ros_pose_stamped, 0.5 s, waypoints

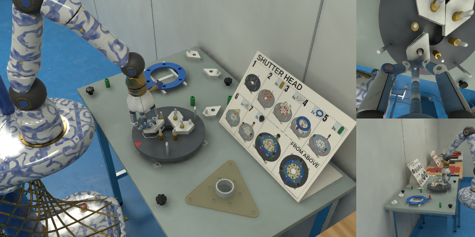R 400 -96 96, 5 0 -100, 1 -100 0, 5, tips 0 -11 146, 9 5 147, -9 5 147. Base. Camera 278 -1025 994, 18 70 -69, 96 -29 -4
pose: {position: {x: 0.4001, y: -0.0958, z: 0.0958}, orientation: {x: -1.000, y: -0.006, z: -0.025, w: 0.002}}
gripper: {position: 0.0047}
thumb: {thumb_x: 0.0000, thumb_y: -0.0115, thumb_z: 0.1458}
index: {index_x: 0.0086, index_y: 0.0048, index_z: 0.1466}
middle: {middle_x: -0.0086, middle_y: 0.0046, middle_z: 0.1465}
base: {forward: 0.0000, left: 0.0000, turn_left: 0.000}

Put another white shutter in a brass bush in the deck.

pose: {position: {x: 0.3981, y: -0.0960, z: 0.0846}, orientation: {x: -1.000, y: -0.006, z: -0.026, w: 0.002}}
gripper: {position: 0.0000}
thumb: {thumb_x: 0.0000, thumb_y: -0.0015, thumb_z: 0.1408}
index: {index_x: -0.0053, index_y: -0.0030, index_z: 0.1383}
middle: {middle_x: 0.0050, middle_y: -0.0024, middle_z: 0.1385}
base: {forward: 0.0000, left: -0.0001, turn_left: 0.000}
